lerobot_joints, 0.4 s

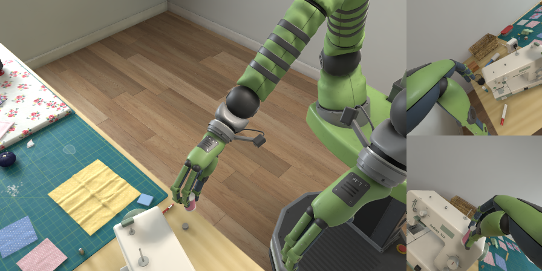R joints -53 39 -51 113 -21 -22 26, 726 -94 353, 44 10 -89, 87 19 45, 26, tips 15 22 147, 23 62 144, 6 63 144. L joints -18 15 -2 93 -37 45 29, 653 191 503, 0 0 -100, -100 0 0, 118, tips 15 27 141, 23 -110 144, 6 -110 144. Torso joints 528. Camera 973 336 1041, -39 -59 -70, -82 58 -3
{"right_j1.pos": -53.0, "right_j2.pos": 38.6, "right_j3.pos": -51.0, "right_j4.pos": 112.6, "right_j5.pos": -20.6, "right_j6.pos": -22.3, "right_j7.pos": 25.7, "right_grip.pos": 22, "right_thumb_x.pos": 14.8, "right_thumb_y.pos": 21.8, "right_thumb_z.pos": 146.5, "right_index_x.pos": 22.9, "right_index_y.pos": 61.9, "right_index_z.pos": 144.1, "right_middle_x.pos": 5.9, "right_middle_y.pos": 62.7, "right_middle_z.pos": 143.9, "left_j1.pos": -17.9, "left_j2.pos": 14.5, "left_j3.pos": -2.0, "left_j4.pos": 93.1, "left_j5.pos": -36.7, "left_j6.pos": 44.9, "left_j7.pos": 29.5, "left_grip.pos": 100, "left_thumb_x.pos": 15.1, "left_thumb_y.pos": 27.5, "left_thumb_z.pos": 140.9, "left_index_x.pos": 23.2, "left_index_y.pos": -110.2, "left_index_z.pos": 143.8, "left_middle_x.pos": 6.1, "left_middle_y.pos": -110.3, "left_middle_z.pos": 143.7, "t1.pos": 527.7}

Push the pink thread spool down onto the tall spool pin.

{"right_j1.pos": -40.3, "right_j2.pos": 42.3, "right_j3.pos": -37.5, "right_j4.pos": 90.7, "right_j5.pos": -28.1, "right_j6.pos": -8.8, "right_j7.pos": 30.8, "right_grip.pos": 9, "right_thumb_x.pos": 15.0, "right_thumb_y.pos": 27.7, "right_thumb_z.pos": 146.6, "right_index_x.pos": 22.1, "right_index_y.pos": 56.3, "right_index_z.pos": 142.5, "right_middle_x.pos": 5.9, "right_middle_y.pos": 60.0, "right_middle_z.pos": 142.6, "left_j1.pos": -17.9, "left_j2.pos": 14.5, "left_j3.pos": -2.0, "left_j4.pos": 93.1, "left_j5.pos": -36.7, "left_j6.pos": 44.9, "left_j7.pos": 29.5, "left_grip.pos": 100, "left_thumb_x.pos": 15.1, "left_thumb_y.pos": 27.5, "left_thumb_z.pos": 140.9, "left_index_x.pos": 23.2, "left_index_y.pos": -110.2, "left_index_z.pos": 143.8, "left_middle_x.pos": 6.1, "left_middle_y.pos": -110.3, "left_middle_z.pos": 143.7, "t1.pos": 528.0}
